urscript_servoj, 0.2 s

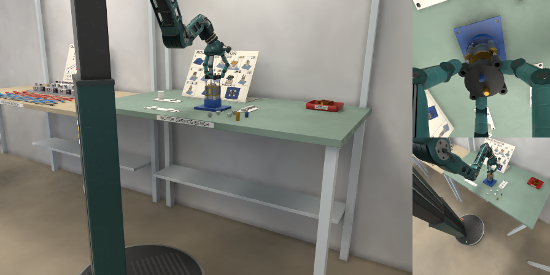R joints -47 31 80 -33 -86 -128, 463 326 1012, 0 0 -100, -99 17 0, 58, tips 0 -39 152, 31 18 152, -32 18 152. Torso joints 826. Base. Camera -227 -1204 1166, 38 89 -26, 92 -39 0
servoj([-0.8230, 0.5325, 1.3943, -0.5683, -1.5063, -2.2377])
rq_move(155)
set_thumb([0.000, -0.039, 0.152])
set_index([0.031, 0.018, 0.152])
set_middle([-0.032, 0.018, 0.152])
set_torso([0.826])
set_base([0.000, 0.000, 0.0000])

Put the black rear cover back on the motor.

servoj([-0.8230, 0.5297, 1.3987, -0.5687, -1.5057, -2.2367])
rq_move(181)
set_thumb([0.000, -0.019, 0.146])
set_index([0.015, 0.004, 0.145])
set_middle([-0.014, 0.002, 0.144])
set_base([0.000, 0.000, 0.0005])
